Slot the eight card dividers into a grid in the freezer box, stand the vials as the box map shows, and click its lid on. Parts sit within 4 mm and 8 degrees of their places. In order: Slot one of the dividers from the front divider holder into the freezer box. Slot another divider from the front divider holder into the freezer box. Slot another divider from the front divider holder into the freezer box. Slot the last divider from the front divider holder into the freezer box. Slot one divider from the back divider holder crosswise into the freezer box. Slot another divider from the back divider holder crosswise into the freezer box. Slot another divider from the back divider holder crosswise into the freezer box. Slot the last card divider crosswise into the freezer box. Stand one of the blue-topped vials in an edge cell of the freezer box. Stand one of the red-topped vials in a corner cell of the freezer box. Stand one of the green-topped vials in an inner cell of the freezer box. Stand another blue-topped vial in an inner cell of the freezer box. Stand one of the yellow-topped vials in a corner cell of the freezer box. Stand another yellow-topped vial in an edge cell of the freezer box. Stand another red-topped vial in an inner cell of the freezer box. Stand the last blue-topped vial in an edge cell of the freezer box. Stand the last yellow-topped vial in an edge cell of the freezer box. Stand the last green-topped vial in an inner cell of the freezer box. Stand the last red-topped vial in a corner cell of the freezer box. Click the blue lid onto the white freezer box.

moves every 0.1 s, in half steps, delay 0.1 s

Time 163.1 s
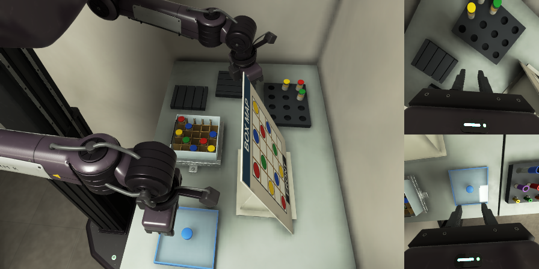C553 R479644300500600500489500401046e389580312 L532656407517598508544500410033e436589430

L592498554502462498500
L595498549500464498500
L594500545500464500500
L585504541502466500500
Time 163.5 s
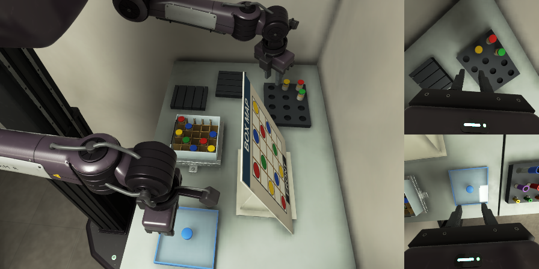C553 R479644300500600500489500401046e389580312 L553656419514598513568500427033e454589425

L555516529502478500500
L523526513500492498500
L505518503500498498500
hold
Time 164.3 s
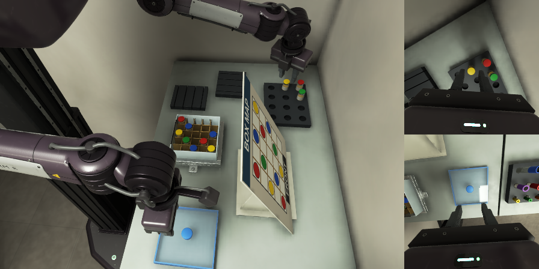C553 R479644300500600500489500401046e389580312 L564661424512598515578500437033e470584422

hold
hold
L498510502
L498520502
L498522500
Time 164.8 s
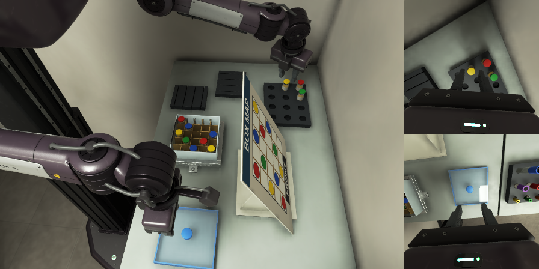C553 R479644300500600500489500401046e389580312 L564662424512598515578500437033e470584422

L498518500
hold
L498500500
L498498500502500500483
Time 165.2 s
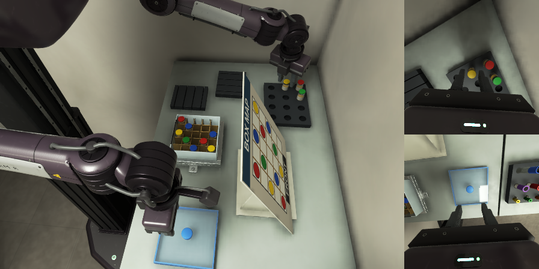C553 R479644300500600500489500401046e389580312 L564666424512598515578500437033e472583422

Le504498507
hold
hold
hold
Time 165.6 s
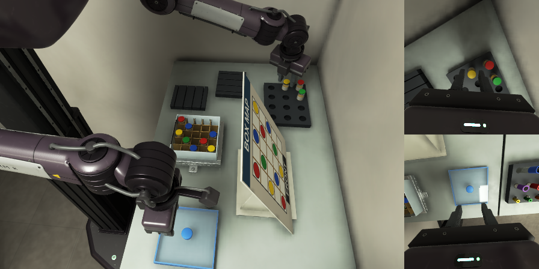C553 R479644300500600500489500401046e389580312 L564666424512598516578500437033e472583423

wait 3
L498498500500500500495
hold
hold
L498480500
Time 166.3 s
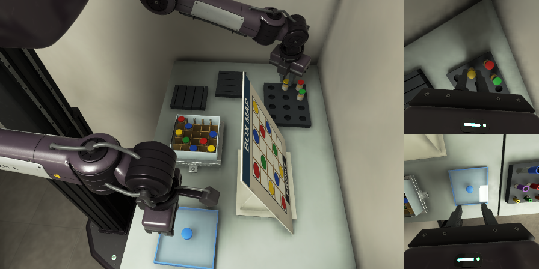C553 R479644300500600500489500401046e389580312 L564666424512598516578500437020e472583423

L498458498
L496438499
L489430496500502500500
L468444483500512500500
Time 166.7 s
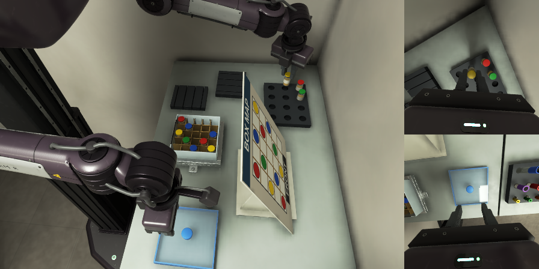C553 R479644300500600500489500401046e389580312 L564656424513598516577500437020e469584424

L440468468500522500500
L421486458500530500500
L412496452500534500500
L409500450500536502500
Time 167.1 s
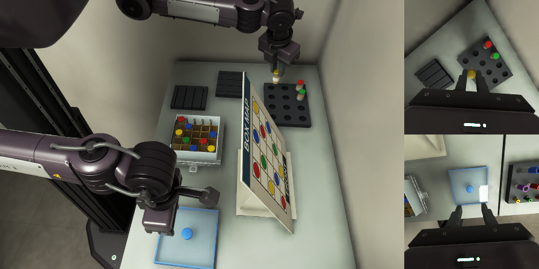C553 R479644300500600500489500401046e389580312 L551649417516598513565500424020e456588426

L410502452500534502500
L410502452498534500500
L409502450498534500500
L409500450500534500500
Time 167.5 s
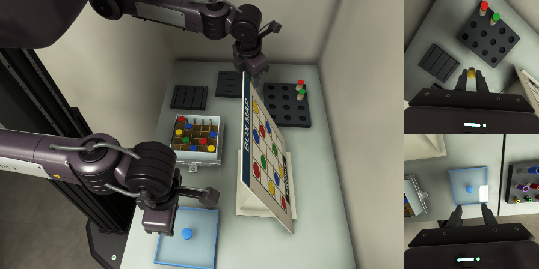C553 R479644300500600500489500401046e389580312 L531650406518598508542500409020e437590430

L410500452500534500500
L410500452500534500500
L411502450500536500500
L412502452500534502500
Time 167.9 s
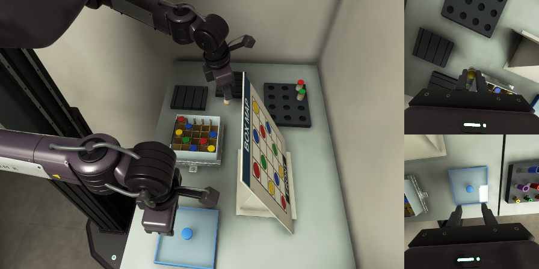C553 R479644300500600500489500401046e389580312 L511650395520598504517500401020e425586439

L414500453498532502500
L428500461498528500500
L444500469500522500500
L463500481500512500500
